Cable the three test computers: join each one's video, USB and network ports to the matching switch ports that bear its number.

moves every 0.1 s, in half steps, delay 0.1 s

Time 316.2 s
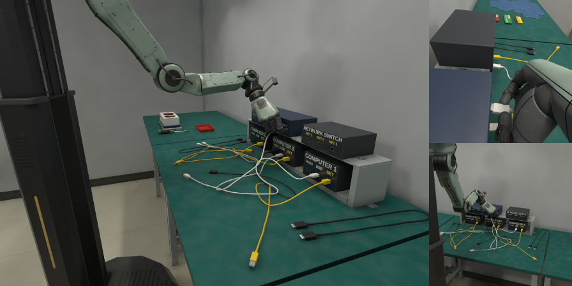C517 R569565493544589512502512401000t516545626i524572630m508555576r487552567e462508480

hold
hold
R511498506496490499500t508517491i504481489
R503500499492482499500t502506497i501493497
R501498496485480499500t499500500i500499500
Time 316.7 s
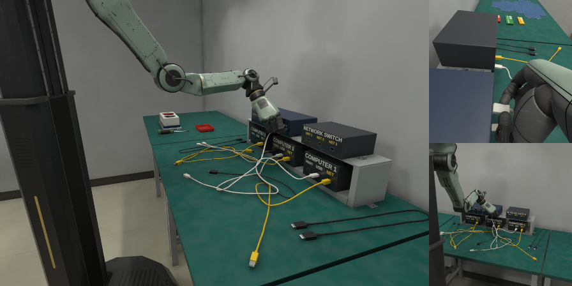C517 R569565493544589512505511401000t516545626i524572630m508555576r487552567e462509479

R501498498481482499500t499500500i500501500
R500498500485488499500t500499500
Ri500500499
Rt501497500i500501499
Rt501496500i500502499
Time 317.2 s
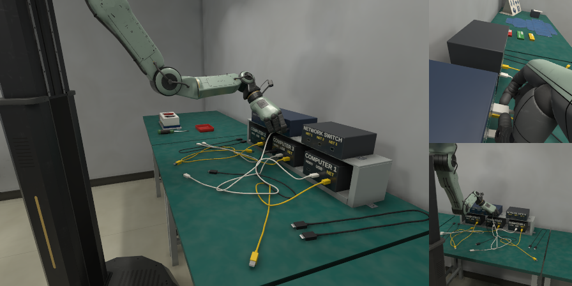C517 R569565492544590508518500402003t515543626i524574631m508555576r487552567e458511479

hold
R498500499m500500501r500500501
R496496499t503497501i500501500m500499506r500498505
R487480495t504494502i499503501m500498509r500496508
R476464491t505495502m500498509r500497508
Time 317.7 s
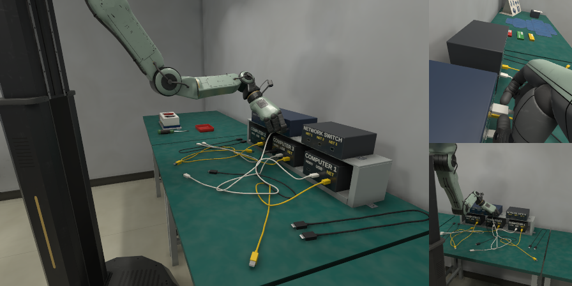C517 R569564492544590508518500402008t517538627i524577630m508554578r487552569e458511478

R457456484500496500500m500500506r500499506
R442456479500492500500i500501500m500500504r500500504
R436464477500482500500t501499500m500500503r500500503
R438484477500464500500
R441502476499450502500
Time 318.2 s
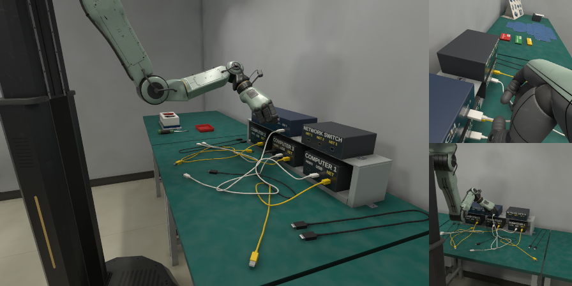C517 R557553488543589512525500403013t522533628i523580631m508552588r487549579e445519472

R442512477499442502500
R444518477502438501500
R451520482502440501500
R459522485500444500500
R462524486500448500500
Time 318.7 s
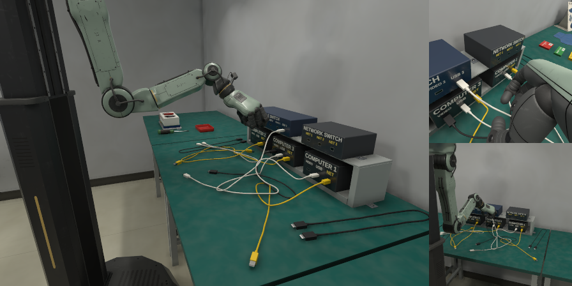C517 R541556483529590532572501430014t522533628i523580631m508552589r487549579e419526457

R467524486500452500500
R469522486500452500500
R468524488499452502500
R468526488499454502500
R470528489500452500500
